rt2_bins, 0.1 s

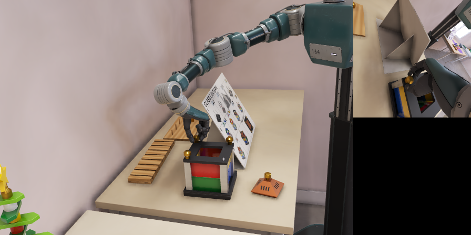R 578 -137 160, 0 1 -100, -100 0 0, 20, tips 15 28 125, 24 65 126, 6 60 126, -10 40 66, -21 39 59. Base. Camera 1222 891 714, -45 -81 -36, -85 51 -9

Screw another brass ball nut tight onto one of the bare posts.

0 128 128 128 129 128 126 246 128 133 127 128 126 127 128 128 127 128 128 128 128 128 128 128 128 128
